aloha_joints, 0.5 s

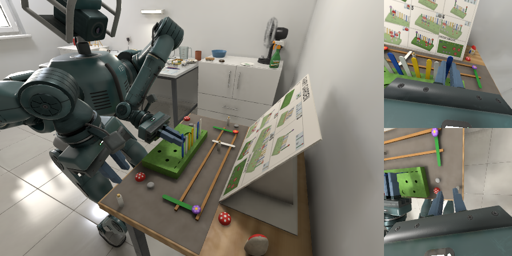R joints 136 67 -120 115 -63 80 -145, 401 -262 132, 10 26 -96, 16 -96 -24, 24. L joints 126 -14 -122 117 -132 92 -39, 443 -59 99, 97 1 -26, 1 -100 0, 11. Torso joints 234. Base. Camera 671 -448 432, -37 76 -54, 90 44 0
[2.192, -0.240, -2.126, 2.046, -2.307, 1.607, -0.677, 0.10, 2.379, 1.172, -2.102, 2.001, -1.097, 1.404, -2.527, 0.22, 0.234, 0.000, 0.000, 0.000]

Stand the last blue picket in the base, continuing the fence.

[2.172, -0.253, -2.144, 2.036, -2.320, 1.608, -0.663, 0.00, 2.377, 1.170, -2.102, 1.998, -1.097, 1.403, -2.529, 0.22, 0.234, 0.000, 0.000, 0.000]
